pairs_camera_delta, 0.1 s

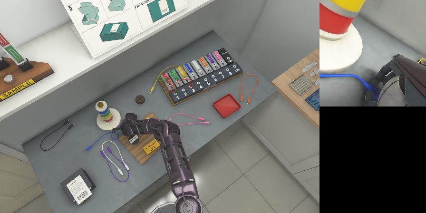R -171 94 1352, 2 42 91, -3 -90 43, 1, tips 16 29 90, 16 47 91, 6 38 52, -8 37 46, -19 35 42. Base. Camera 1261, -2 -42 -91

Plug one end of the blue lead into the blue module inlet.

position x=+0 y=+0 z=+0 grip=-1 thumb thumb_x=+0 thumb_y=+10 thumb_z=-4 index index_x=+2 index_y=-12 index_z=-8 middle middle_x=+0 middle_y=+0 middle_z=+0 ring ring_x=+0 ring_y=+0 ring_z=+0 little little_x=+0 little_y=+0 little_z=+0 | base forward=+0 left=+0 turn_left=+0.0
